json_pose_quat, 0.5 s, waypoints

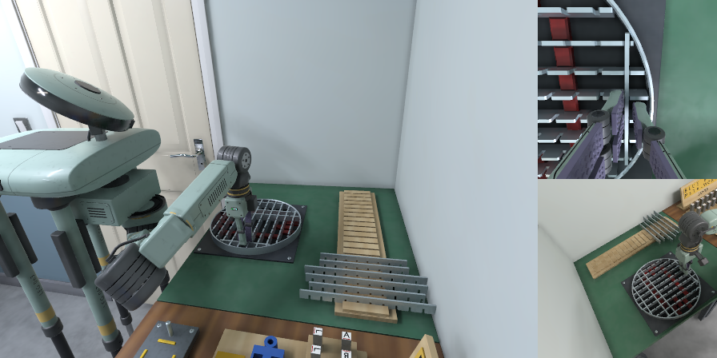R 508 44 927, 0 0 -100, 0 -100 0, 11. Base. Camera 786 -651 1444, -24 88 -41, 97 23 -7
{"arm": {"position": [0.508, 0.044, 0.927], "rotation": [0.000, -1.000, 0.000, 0.000], "gripper": 0.011}, "base": [0.000, 0.000, 0.000]}

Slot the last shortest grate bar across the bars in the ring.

{"arm": {"position": [0.529, 0.043, 0.952], "rotation": [0.000, -1.000, -0.001, 0.000], "gripper": 0.012}}
